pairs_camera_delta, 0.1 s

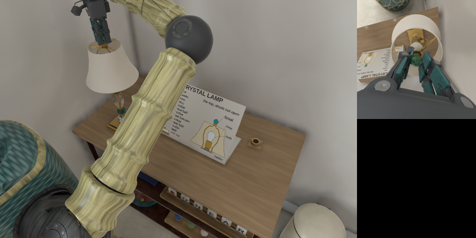R -295 -316 968, 2 70 71, -49 -61 62, 23. Base. Camera 943, -3 -70 -71

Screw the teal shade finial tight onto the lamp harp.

position x=+0 y=+1 z=+1 rotation rx=+0.6 ry=+17.9 rz=+18.1 grip=-9 | base forward=+0 left=+0 turn_left=+0.0
